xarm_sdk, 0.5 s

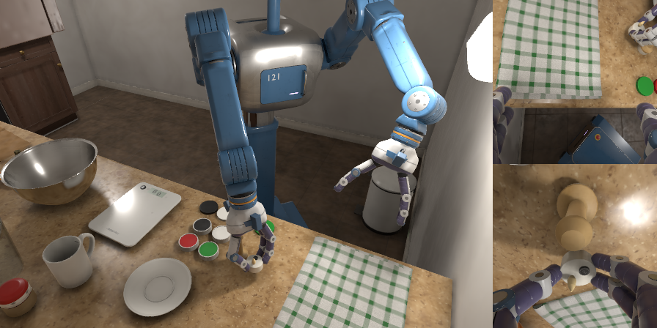R 678 -265 53, 27 4 -96, -36 93 -6, 29, tips 0 -21 145, 12 25 146, -12 24 147. L 675 16 148, 18 -49 -85, -72 -66 23, 126, tips 0 75 145, 12 -74 147, -12 -74 147. Camera 1133 -395 658, -79 21 -58, 28 96 -3
right.set_servo_cartesian([678.4, -265.3, 52.5, -176.5, 15.2, -158.1])
right.set_gripper_position(193)
right.move_thumb(0.0, -21.4, 145.0)
right.move_index(11.5, 24.9, 146.3)
right.move_middle(-11.5, 23.8, 146.6)
left.set_servo_cartesian([675.4, 16.5, 147.8, 165.1, -28.0, -40.2])
left.set_gripper_position(850)
left.move_thumb(0.0, 75.1, 145.4)
left.move_index(11.5, -74.1, 146.5)
left.move_middle(-11.5, -74.1, 146.5)

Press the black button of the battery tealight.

right.set_servo_cartesian([676.1, -174.6, 92.2, -175.7, 16.6, -138.4])
right.set_gripper_position(91)
right.move_thumb(0.0, -3.7, 138.7)
right.move_index(11.5, 10.9, 142.3)
right.move_middle(-11.5, 7.8, 141.6)
left.set_servo_cartesian([675.0, 16.9, 148.3, 165.1, -28.0, -40.2])
